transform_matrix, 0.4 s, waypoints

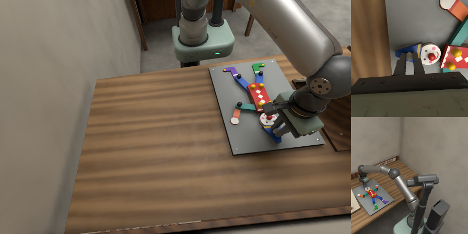R 666 163 49, 0 0 -100, -99 -14 0, 15. Camera 853 -127 517, -51 -3 -86, 10 99 -9
matrix: 0.137 -0.991 -0.004 0.666 -0.991 -0.137 0.002 0.163 -0.002 0.004 -1.000 0.049; gripper: 0.015

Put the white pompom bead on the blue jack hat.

matrix: 0.137 -0.991 -0.004 0.666 -0.991 -0.137 0.002 0.163 -0.002 0.004 -1.000 0.047; gripper: 0.000
